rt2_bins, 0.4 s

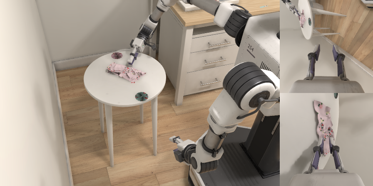R 478 -561 658, 62 65 -44, 30 31 90, 17. L 483 91 736, 7 -78 -62, -14 61 -78, 40. Camera 813 688 1662, -21 -69 -70, -96 29 0

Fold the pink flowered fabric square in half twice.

0 133 131 148 123 132 128 206 128 128 128 128 128 128 149
